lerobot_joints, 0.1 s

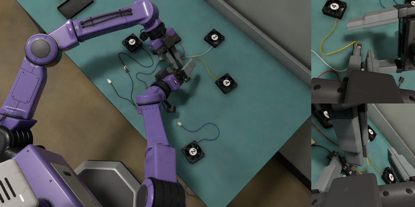R joints 134 -9 43 90 -118 -49 83, 647 91 72, 92 20 -35, 40 -53 74, 94. L joints 110 30 64 58 4 -83 -53, 644 110 78, 1 -76 -66, -100 -2 0, 14. Torso joints 527. Camera 299 -161 921, 21 24 -95, 73 -68 -1
{"right_j1.pos": 134.1, "right_j2.pos": -8.8, "right_j3.pos": 43.0, "right_j4.pos": 89.6, "right_j5.pos": -118.2, "right_j6.pos": -48.7, "right_j7.pos": 82.7, "right_grip.pos": 100, "left_j1.pos": 110.4, "left_j2.pos": 30.3, "left_j3.pos": 63.8, "left_j4.pos": 57.6, "left_j5.pos": 4.4, "left_j6.pos": -83.3, "left_j7.pos": -52.7, "left_grip.pos": 15, "t1.pos": 526.6}

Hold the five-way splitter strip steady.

{"right_j1.pos": 133.6, "right_j2.pos": -8.8, "right_j3.pos": 42.8, "right_j4.pos": 88.8, "right_j5.pos": -118.9, "right_j6.pos": -47.7, "right_j7.pos": 82.0, "right_grip.pos": 100, "left_j1.pos": 110.5, "left_j2.pos": 30.7, "left_j3.pos": 63.7, "left_j4.pos": 58.2, "left_j5.pos": 4.2, "left_j6.pos": -82.8, "left_j7.pos": -52.8, "left_grip.pos": 15, "t1.pos": 526.6}
